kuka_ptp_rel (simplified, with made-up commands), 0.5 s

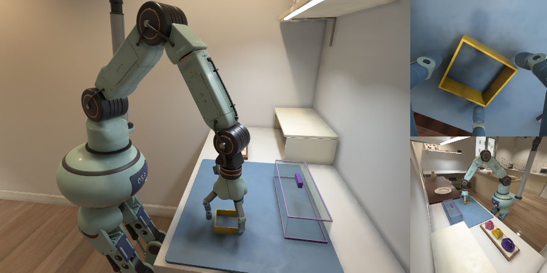R joints 23 39 104 4 32 -29, 445 -193 39, -1 0 -100, 100 5 -1, 101, tips 0 -59 147, 50 29 146, -50 29 147. Torso joints 300. Base. Camera 476 -740 525, -16 91 -38, 99 17 -2

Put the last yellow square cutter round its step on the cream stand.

PTP_REL {A1 -0.03, A2 0.84, A3 -0.15, A4 0.08, A5 -0.69, A6 -0.06}
GRIP(92.3)
SET_thumb({thumb_x 0.0, thumb_y 8.2, thumb_z 0.0})
SET_index({index_x -5.8, index_y -3.6, index_z 0.2})
SET_middle({middle_x 5.9, middle_y -2.9, middle_z 0.2})
